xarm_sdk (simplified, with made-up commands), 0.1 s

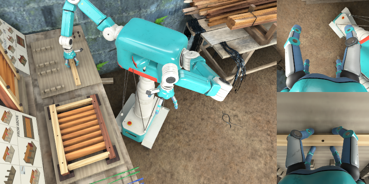R 202 -543 24, 0 0 -100, 100 4 0, 64, tips 0 -39 123, 39 0 123, 0 39 123, -40 0 123. L 415 236 343, 0 0 -100, 0 -100 0, 126, tips 0 73 123, 73 0 123, 0 -73 123, -73 0 123. Base. Camera 1036 343 1253, -55 -21 -81, -44 90 6
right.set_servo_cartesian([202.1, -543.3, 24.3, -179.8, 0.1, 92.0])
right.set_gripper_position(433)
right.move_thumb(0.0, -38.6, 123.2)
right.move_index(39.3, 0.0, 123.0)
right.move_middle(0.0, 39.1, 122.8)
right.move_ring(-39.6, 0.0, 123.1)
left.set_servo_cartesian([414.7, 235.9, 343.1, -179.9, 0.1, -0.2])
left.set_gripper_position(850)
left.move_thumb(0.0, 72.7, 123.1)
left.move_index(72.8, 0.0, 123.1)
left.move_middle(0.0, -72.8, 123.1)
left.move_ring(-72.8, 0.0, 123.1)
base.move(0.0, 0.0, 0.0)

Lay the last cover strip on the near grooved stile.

right.set_servo_cartesian([201.5, -542.9, 23.2, -179.8, 0.0, 92.0])
right.set_gripper_position(382)
right.move_thumb(0.0, -33.7, 123.2)
right.move_index(34.4, 0.0, 123.0)
right.move_middle(0.0, 35.1, 122.7)
right.move_ring(-35.5, 0.0, 123.1)
left.set_servo_cartesian([414.6, 235.6, 343.2, -179.9, 0.1, -0.2])
base.move(0.3, 0.0, 0.0)
